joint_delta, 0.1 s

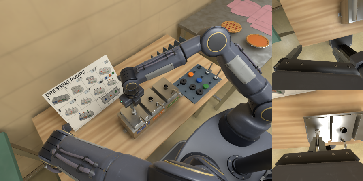R joints -29 65 23 68 -38 69 63, 463 151 224, 0 0 -100, 0 -100 0, 9. L joints 9 9 -25 101 -14 61 -47, 359 448 303, 0 0 -100, -35 -94 0, 110. Torso joints 587. Base. Camera 157 346 906, 45 -32 -83, -64 -76 -5

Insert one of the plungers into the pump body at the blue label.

R504520489509492470505491 B500500500
